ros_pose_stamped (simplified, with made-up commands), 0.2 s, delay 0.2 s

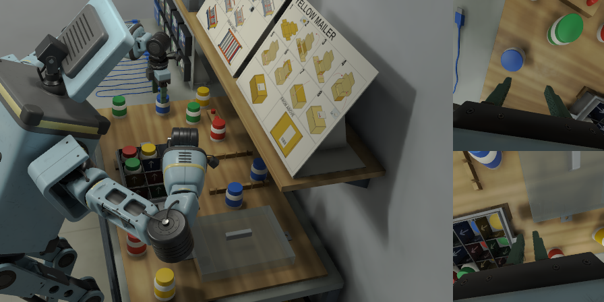R 335 -341 131, 0 0 -100, -35 -94 0, 18. L 566 165 129, 0 -1 -100, -16 -99 1, 68. Base. Camera -316 -1271 1208, 51 59 -62, 79 -60 8
right_pose: {position: {x: 0.3349, y: -0.3406, z: 0.1308}, orientation: {x: -0.985, y: 0.175, z: 0.001, w: 0.002}}
right_gripper: {position: 0.0182}
left_pose: {position: {x: 0.5660, y: 0.1647, z: 0.1286}, orientation: {x: 0.997, y: -0.082, z: 0.002, w: 0.004}}
left_gripper: {position: 0.0682}
base: {forward: 0.0000, left: 0.0000, turn_left: 0.000}

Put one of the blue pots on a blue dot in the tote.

right_pose: {position: {x: 0.3348, y: -0.3407, z: 0.1309}, orientation: {x: -0.985, y: 0.175, z: 0.001, w: 0.002}}
left_pose: {position: {x: 0.6033, y: 0.2011, z: 0.1283}, orientation: {x: 0.999, y: -0.047, z: 0.001, w: 0.005}}
